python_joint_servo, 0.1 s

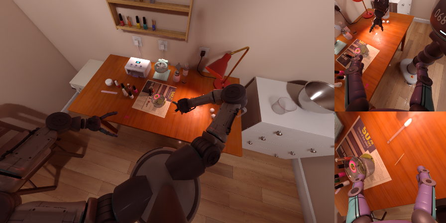R joints 135 61 20 129 56 52 61, 320 -277 141, 41 -13 -90, -89 -27 -37, 83, tips 0 -50 96, 8 49 97, -8 49 97. L joints 143 43 42 106 -4 -58 -5, 296 75 344, -16 -76 -63, -92 35 -18, 83, tips 0 50 96, 8 -49 97, -8 -49 97. Torso joints 322. Camera 36 -32 791, 40 -23 -89, -50 -87 0
right.servo_j([2.350, 1.072, 0.348, 2.251, 0.984, 0.905, 1.062])
right.gripper.move(0.083)
right.move_thumb(0.000, -0.050, 0.096)
right.move_index(0.008, 0.049, 0.097)
right.move_middle(-0.008, 0.049, 0.097)
left.servo_j([2.494, 0.756, 0.732, 1.842, -0.072, -1.016, -0.088])
left.gripper.move(0.083)
left.move_thumb(0.000, 0.050, 0.096)
left.move_index(0.008, -0.049, 0.097)
left.move_middle(-0.008, -0.049, 0.097)
torso.move(0.322)

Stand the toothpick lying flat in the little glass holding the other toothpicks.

right.servo_j([2.342, 1.054, 0.364, 2.170, 1.149, 0.874, 1.037])
right.gripper.move(0.072)
right.move_thumb(0.000, -0.041, 0.095)
right.move_index(0.008, 0.040, 0.095)
right.move_middle(-0.008, 0.040, 0.095)
